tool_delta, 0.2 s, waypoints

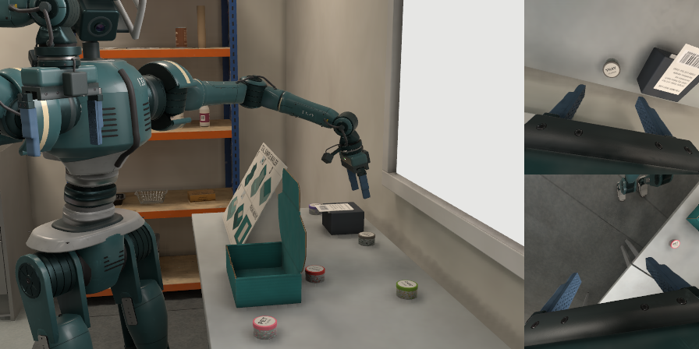R -316 159 944, 0 100 0, 56 0 83, 110. L 289 443 1728, 24 97 7, -20 -2 98, 85. Base. Camera 1414, 0 22 98, 100 1 0

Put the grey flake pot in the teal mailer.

R500500500 L502506549499497494500 B500500500
